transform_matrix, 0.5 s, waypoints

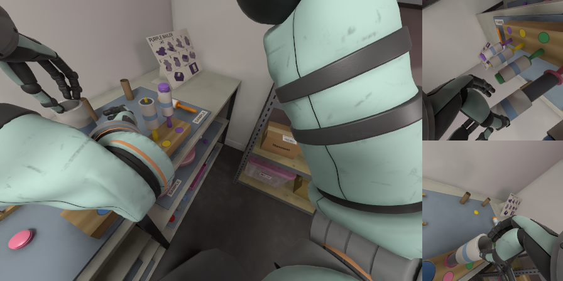R 491 65 1144, 3 -1 -100, 93 -36 3, 27, tips 13 20 105, 18 59 105, 4 59 105. L 455 32 1098, 67 68 -30, -71 70 0, 55, tips 13 -5 105, 18 -74 106, 3 -73 105. Base. Head -29 37. Camera 171 -43 1306, 56 -39 -73, -48 -87 10
right matrix: 0.356 0.934 0.025 0.491 0.935 -0.356 -0.012 0.065 -0.002 0.028 -1.000 1.144; gripper: 0.027; thumb: 0.013 0.020 0.105; index: 0.018 0.059 0.105; middle: 0.004 0.059 0.105
left matrix: -0.213 -0.712 0.669 0.455 -0.217 0.702 0.678 0.032 -0.952 -0.001 -0.305 1.098; gripper: 0.055; thumb: 0.013 -0.005 0.105; index: 0.018 -0.074 0.106; middle: 0.003 -0.073 0.105
base: 0.000 0.000 0.000
head: -0.515 0.646

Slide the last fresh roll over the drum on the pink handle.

right matrix: 0.348 0.937 0.024 0.492 0.938 -0.347 -0.012 0.066 -0.003 0.027 -1.000 1.142; thumb: 0.013 0.020 0.104; index: 0.018 0.059 0.106; middle: 0.004 0.059 0.106
left matrix: -0.216 -0.712 0.668 0.453 -0.218 0.702 0.678 0.029 -0.952 0.001 -0.307 1.098; gripper: 0.056; index: 0.018 -0.073 0.106; middle: 0.003 -0.074 0.105
